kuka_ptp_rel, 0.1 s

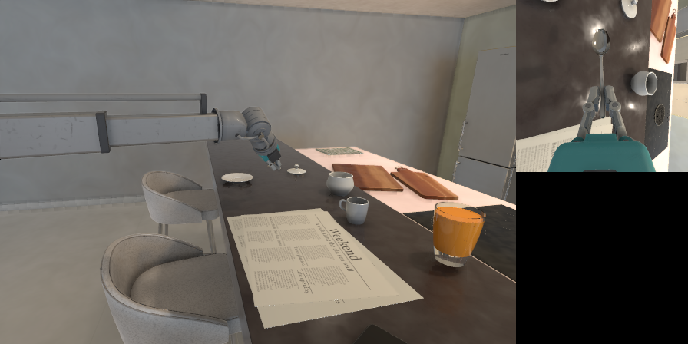R joints -65 212 212 33 -57 -104, 403 952 117, -18 69 -70, 42 70 58, 7. Torso joints 844. Camera 933 260 339, -63 73 -27, 75 66 1

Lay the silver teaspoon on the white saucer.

PTP_REL {A1 -0.80, A2 2.7, A3 2.7, A4 1.07, A5 -2.69, A6 1.80}
GRIP(0.0)
SET_torso({t1 -1.5})
